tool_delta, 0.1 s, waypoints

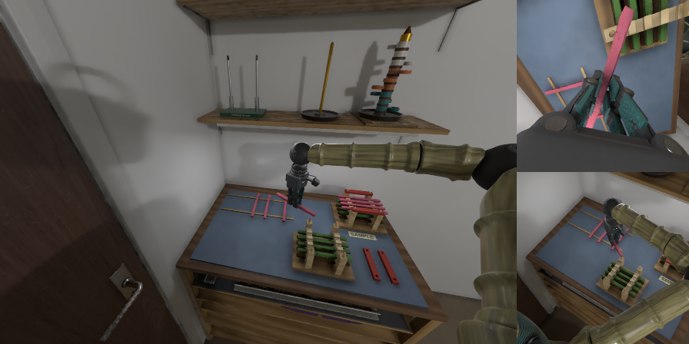R 160 499 591, 0 100 1, -70 0 -71, 13. Base. Camera 694, 0 51 86, 100 0 0

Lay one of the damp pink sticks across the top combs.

R553495494500501480498 B500500500
